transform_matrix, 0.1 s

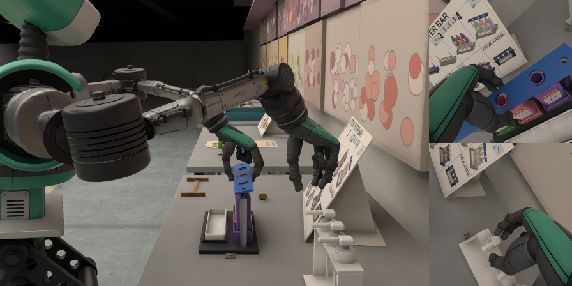R 515 -314 1064, 0 0 -100, 98 21 0, 33, tips 15 23 124, 24 70 125, 6 71 125, -10 40 66, -21 39 59. L 508 12 1001, 1 1 -100, -93 36 -1, 37, tips 16 -21 124, 24 -73 125, 6 -73 125, -10 -42 57, -22 -41 52. Base. Camera 69 -1091 1297, 31 93 -17, 95 -32 -1
right matrix: -0.206 0.979 -0.002 0.515 0.979 0.206 0.003 -0.314 0.003 -0.001 -1.000 1.064; gripper: 0.033; thumb: 0.015 0.023 0.124; index: 0.024 0.070 0.125; middle: 0.006 0.071 0.125; ring: -0.010 0.040 0.066; little: -0.021 0.039 0.059
left matrix: -0.357 -0.934 0.015 0.508 -0.934 0.357 0.015 0.012 -0.019 -0.009 -1.000 1.001; gripper: 0.037; thumb: 0.016 -0.021 0.124; index: 0.024 -0.073 0.125; middle: 0.006 -0.073 0.125; ring: -0.010 -0.042 0.057; little: -0.022 -0.041 0.052
base: 0.000 0.000 0.000

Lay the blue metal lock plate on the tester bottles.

right thumb: 0.015 0.022 0.124; ring: -0.010 0.041 0.066; little: -0.021 0.039 0.060
left matrix: -0.356 -0.934 0.017 0.509 -0.934 0.356 0.014 0.012 -0.020 -0.011 -1.000 0.999; gripper: 0.019; thumb: 0.015 -0.027 0.123; index: 0.024 -0.069 0.125; middle: 0.006 -0.071 0.124; little: -0.022 -0.042 0.052
